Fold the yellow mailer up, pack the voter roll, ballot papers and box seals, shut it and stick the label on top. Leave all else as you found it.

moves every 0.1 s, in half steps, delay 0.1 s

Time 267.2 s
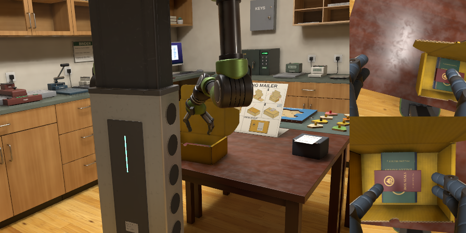C512 R524593607515594530589500455073t500453646i512543647m488544647e542536497 L480562641517592535590500455123t500571645i512430647m488431647e437536548

Rt500511500i500495500m500490500
Rt500505500i500495500m500495500
Ri500499500m500499500
Rt500505498i500494499m500496499 B499501500
Rt500503499i500498500m500498500 B493505496
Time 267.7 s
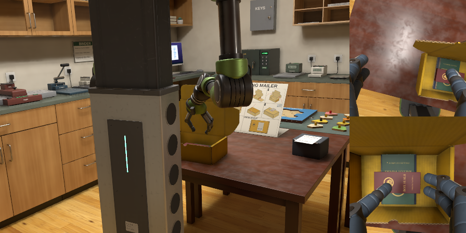C512 R525593607516594531590500455050t500465646i512533647m488532647e542536497 L479562641517592535590500455123t500571645i512430647m488431647e437536548

Rt500509498i500494499m500494499 B481514489
Rt500502500i500498500m500498500 B469524482
Rt500499500i500501500m500501500 B461530478
Rt500496501 B458531478
Ri500502501 B462529480
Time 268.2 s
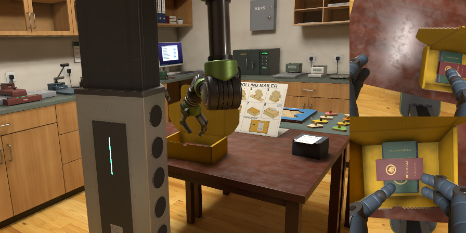C512 R516593599517594530587500451040t500471645i512529646m488529646e528535488 L473562635519592534587501451123t500571645i512430647m488431647e426536543

B472522484
B486511491
hold
hold
hold
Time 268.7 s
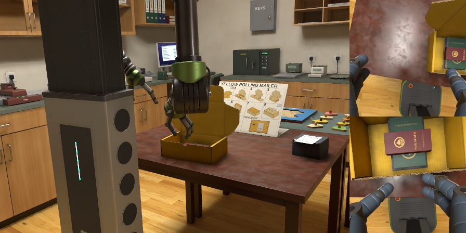C512 R503593590519594529585499447045t500468645i512531647m488530646e511536479 L462562628521592534585500447123t500571645i512430647m488431647e412536540

hold
hold
hold
hold
hold
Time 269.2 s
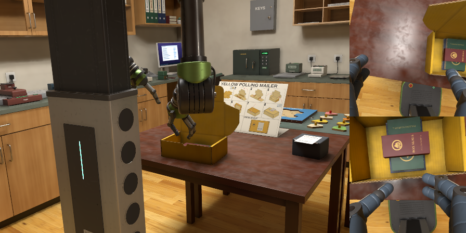C512 R505593591518594529585500447045t500468645i512531647m488530646e512536479 L463562628521592534585500447123t500571645i512430647m488431647e413536540

hold
hold
hold
hold
R504500502502500499500 L502496499498498497500t500498500m500501500
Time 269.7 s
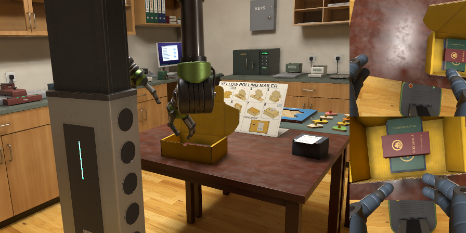C512 R505593591518594529585500447045t500468645i512531647m488530646e512536479 L464562628520592534585500447123t500571645i512430647m488431647e413536540

R534512531508500495500 L520480509490488480500t500490500i500509500m500509500
R566530565515498490500 L539460521480476461500t500487500i500512500m500512500
R582558590519498488500 L553446528469466446500t500488500i500511500m500512500
R576576599520498490500 L560440531463462441500t500495500i500509500m500504500
R534574592 L560440531457462439500t500495500i500504500m500505500
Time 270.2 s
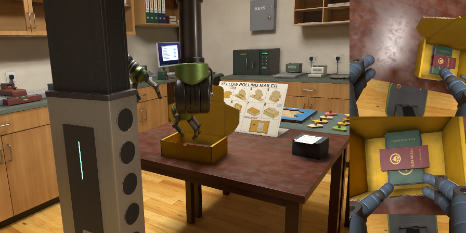C512 R513597599521591535585500448045t500468645i512531647m488530646e511537485 L468557630532590528588482457100t500559645i512441647m488442647e414536543

R492558578508500495500 L559442529453464440500t500499500i500499500m500501500
R474540552 L556442529448466440500t500493500i500503500m500505500
R476530527 L554444525445466442500t500499500i500502500m500502500
R488520507 L554446525444468445500t500494500i500504500m500505500
L554448525443470446500t500501500i500501500m500501500
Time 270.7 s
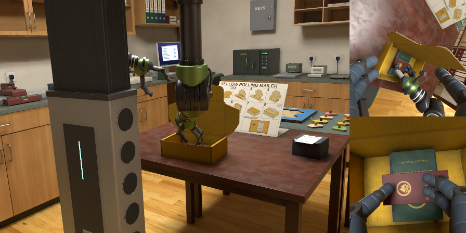C512 R515608613525588540586499448046t500468645i512531647m488532646e512538498 L481546637561578512579439492089t500553645i512446647m488447647e417537550

Rm500497501 L556452529441472447500m500499500
Rm500496501 L557456530438472449500
Rm500495502 L557462530436474450500m500499500
L560466531436474450500t500501500
Rm500494502 L560472531434476451500
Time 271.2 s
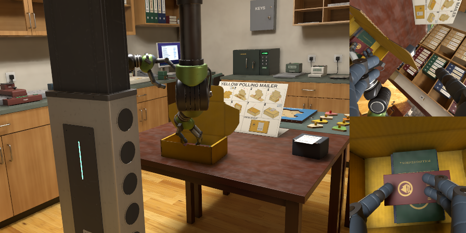C512 R514608614526588540585498448047t500468645i512531647m488533645e512538499 L492536642584554499551422535089t500553645i512447647m488447647e417537554

Rm500494502 L564480531434476454500
Rm500494502 L565490532434478454500
Rm500493502 L566498534432478455500
L566504534432478455500
Rm500493501 L565508532430478456500
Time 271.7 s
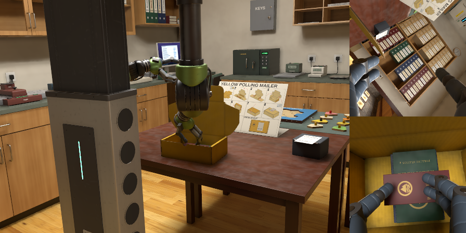C512 R514608614526588540585498448046t500468645i512531647m488533646e512538499 L504531647596526495522433571090t500554646i512447647m488447647e418538557

Rm500493501 L565512532430478456500
Rm500492501 L561516530432480460500
L544522522451486471500
L524526511472492485500
L503532493
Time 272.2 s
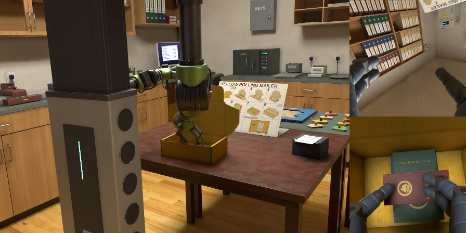C512 R514608614526588540585498448046t500468645i512531647m488532647e512538499 L517533654600494504494474596090t500554646i512447647m488447647e420538560

Rm500492500 L486534478
Rm500491500 L476536461
L470536453
L466538446
L467540443
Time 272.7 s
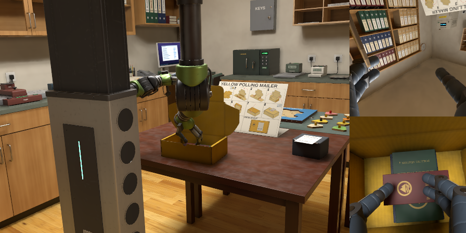C512 R514608614526588540585498448046t500468645i512531647m488532647e512538499 L516539651599492507492479597090t500554646i512447647m488447647e417538556

Rm500491500 L465550444
L465566444i500496499
L465588449i500493499
Rm500490500 L473600460i500491499
L488588484i500494499
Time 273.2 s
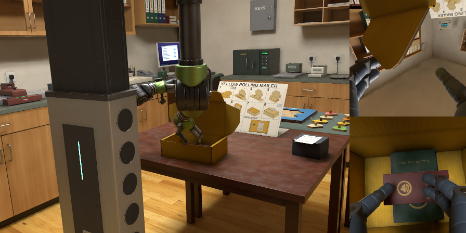C512 R514608613526588540586498448046t500468645i512531647m488532647e512538499 L509548638599491506492481598088t500554646i512450647m488447647e411537546

L503584505i500496499
L515572524
L520560532i500498500
L522546536i500499501
Rm500490499 L521536534i500501501
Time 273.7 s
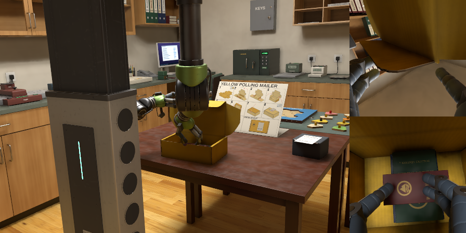C512 R514608614526588540585498448046t500468645i512531647m488531647e512538499 L509563638599491506492480598091t500554646i512444646m488447647e414537550

L515524524
Rm500489499 Li500502501
Li500503501
Rm500491500 L502502503
Rm500494501 Li500503500
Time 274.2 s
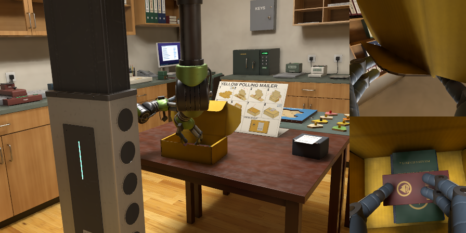C512 R514608614526588540585498448043t500468645i512531647m488527645e512538499 L511568642599492506492479597091t500554646i512444647m488447647e417538555

Rm500495501 Li500503500
Rm500496501 L497498499t500496500i500504500m500504500
L481486493t500488500i500512500m500512500
Rm500497501 L460472485t500488500i500512500m500512500
Rm500498502 L435452486t500488500i500512500m500512500
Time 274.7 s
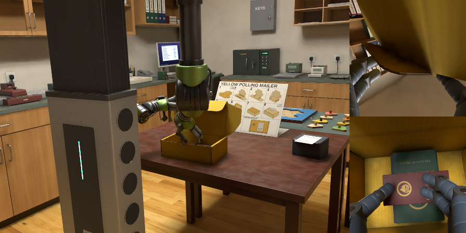C512 R514608614526588540586498448043t500468645i512531647m488527646e512538499 L511567642599492506492479598084t500550646i512447646m488451647e417538555

Rm500499502 L415438496t500488500i500512500m500512500
Rm500500502 L403434523t500490500i500512500m500511500
Rm500500502 L399448546500498500500t500495500i500512500m500505500
Rm500501502 L403490570493496507500t500497500i500505500m500504500
L407536584487492513500t500498500i500505500
